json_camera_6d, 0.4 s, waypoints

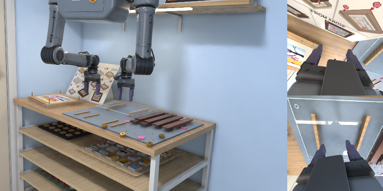R -111 17 1600, -6 98 18, 89 14 -44, 68. L -340 -24 1745, -6 98 18, 89 13 -44, 80. Base. Camera 402, 6 -98 -18
{"right": {"position": [-0.111, 0.017, 1.600], "rotation": [0.455, -0.135, 0.880, 0.888, 0.136, -0.439], "gripper": 0.068}, "left": {"position": [-0.340, -0.024, 1.745], "rotation": [0.451, -0.135, 0.882, 0.891, 0.133, -0.435], "gripper": 0.080}, "base": [0.000, 0.000, 0.000]}

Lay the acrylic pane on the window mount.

{"right": {"position": [-0.043, 0.032, 1.548], "rotation": [-0.150, -0.191, 0.970, 0.987, 0.032, 0.158], "gripper": 0.080}, "left": {"position": [-0.289, -0.017, 1.724], "rotation": [-0.154, -0.189, 0.970, 0.986, 0.029, 0.162], "gripper": 0.080}, "base": [0.000, 0.000, 0.000]}
